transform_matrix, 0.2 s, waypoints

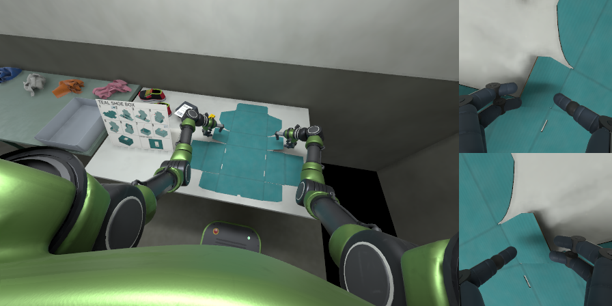R 701 -218 836, 22 19 -96, -33 -91 -25, 49, tips 0 -36 132, 12 34 134, -12 27 133. L 696 217 837, 21 -19 -96, 33 -91 25, 48, tips 0 35 133, 12 -34 134, -12 -27 133. Base. Camera 100 12 1648, 49 9 -87, 18 -98 0
right matrix: 0.919 -0.331 0.215 0.701 -0.372 -0.909 0.188 -0.218 0.134 -0.253 -0.958 0.836; gripper: 0.049; thumb: 0.000 -0.036 0.132; index: 0.012 0.034 0.134; middle: -0.012 0.027 0.133
left matrix: 0.921 0.327 0.214 0.696 0.367 -0.911 -0.187 0.217 0.134 0.250 -0.959 0.837; gripper: 0.048; thumb: 0.000 0.035 0.133; index: 0.012 -0.034 0.134; middle: -0.012 -0.027 0.133
base: 0.000 0.000 0.000

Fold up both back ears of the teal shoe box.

right matrix: 0.917 -0.329 0.225 0.702 -0.375 -0.904 0.207 -0.221 0.135 -0.274 -0.952 0.803; gripper: 0.053; middle: -0.012 0.034 0.134
left matrix: 0.919 0.328 0.219 0.696 0.372 -0.905 -0.208 0.220 0.130 0.273 -0.953 0.805; gripper: 0.052; index: 0.012 -0.033 0.135; middle: -0.012 -0.034 0.134
